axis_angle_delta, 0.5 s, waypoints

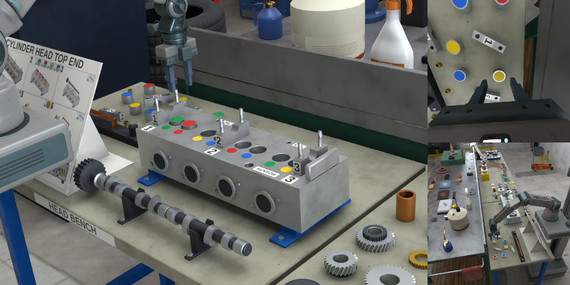R 653 84 71, 0 0 -100, 100 0 0, 50. Base. Camera -470 -1262 712, 61 67 -43, 71 -70 -9

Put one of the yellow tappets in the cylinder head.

position: 0.1 0.0 -4.0; rotation: 0.77 0.17 0.62 0.8
base: 0.0 0.0 0.0
